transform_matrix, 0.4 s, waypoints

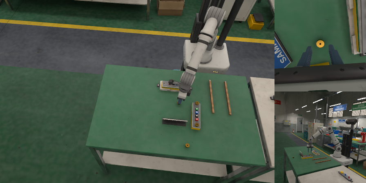R 537 -188 60, 0 -1 -100, -98 21 0, 42. Base. Camera 1262 -396 1206, -55 -6 -83, -11 99 0
matrix: -0.206 -0.978 -0.002 0.537 -0.978 0.206 -0.006 -0.188 0.006 0.001 -1.000 0.060; gripper: 0.042
base: 0.000 0.000 0.000

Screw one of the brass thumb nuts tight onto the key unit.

matrix: -0.208 -0.978 -0.002 0.537 -0.978 0.208 0.003 -0.188 -0.003 0.003 -1.000 0.018
